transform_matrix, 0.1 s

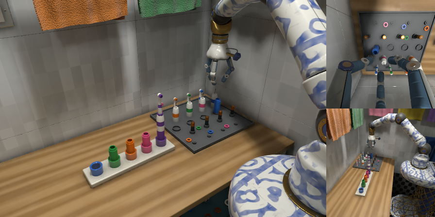R 585 -208 174, -1 0 -100, 52 86 -1, 40, tips 0 -28 146, 24 14 146, -24 14 146. Base. Camera -53 477 567, 72 -48 -50, -56 -83 -2
matrix: -0.855 0.518 -0.014 0.585 0.518 0.856 0.000 -0.208 0.012 -0.007 -1.000 0.174; gripper: 0.040; thumb: 0.000 -0.028 0.146; index: 0.024 0.014 0.146; middle: -0.024 0.014 0.146
base: 0.000 0.000 0.000

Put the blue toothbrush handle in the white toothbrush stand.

matrix: -0.855 0.518 -0.011 0.587 0.518 0.855 -0.006 -0.227 0.006 -0.010 -1.000 0.137; gripper: 0.039; thumb: 0.000 -0.027 0.146
